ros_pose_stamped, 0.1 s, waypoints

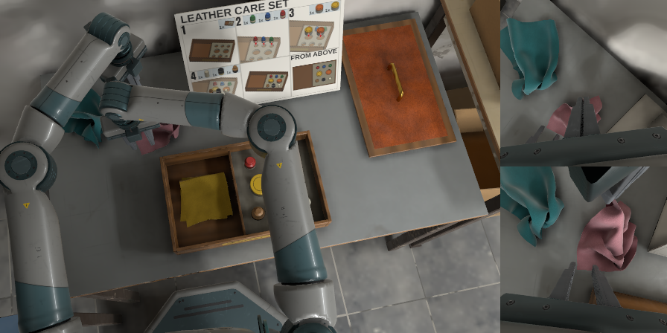R 630 74 47, 0 0 -100, 12 -99 0, 37. L 776 71 81, 0 0 -100, 76 -65 0, 2. Base. Camera 145 -124 1264, 29 -6 -95, -17 -99 1
right_pose: {position: {x: 0.6302, y: 0.0743, z: 0.0467}, orientation: {x: -0.998, y: -0.061, z: -0.001, w: 0.001}}
right_gripper: {position: 0.0371}
left_pose: {position: {x: 0.7757, y: 0.0714, z: 0.0813}, orientation: {x: -0.908, y: -0.420, z: 0.001, w: 0.001}}
left_gripper: {position: 0.0023}
base: {forward: 0.0000, left: 0.0000, turn_left: 0.000}

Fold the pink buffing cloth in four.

right_pose: {position: {x: 0.6294, y: 0.0701, z: 0.0315}, orientation: {x: -0.995, y: -0.096, z: -0.001, w: 0.001}}
left_pose: {position: {x: 0.7759, y: 0.0714, z: 0.0814}, orientation: {x: -0.907, y: -0.420, z: 0.001, w: 0.001}}
left_gripper: {position: 0.0008}
base: {forward: -0.0003, left: -0.0004, turn_left: 0.000}
